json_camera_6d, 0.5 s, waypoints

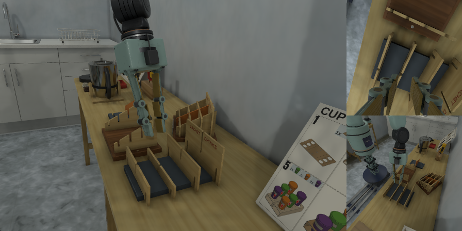R -55 31 689, 17 98 13, 77 -21 60, 30. Base. Camera 440, 4 -93 -38
{"arm": {"position": [-0.055, 0.031, 0.689], "rotation": [-0.614, 0.007, 0.789, 0.770, -0.214, 0.601], "gripper": 0.030}, "base": [0.000, 0.000, 0.000]}

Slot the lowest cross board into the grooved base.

{"arm": {"position": [-0.038, 0.096, 0.679], "rotation": [-0.405, -0.017, 0.914, 0.908, -0.126, 0.400], "gripper": 0.030}, "base": [0.000, 0.000, 0.000]}
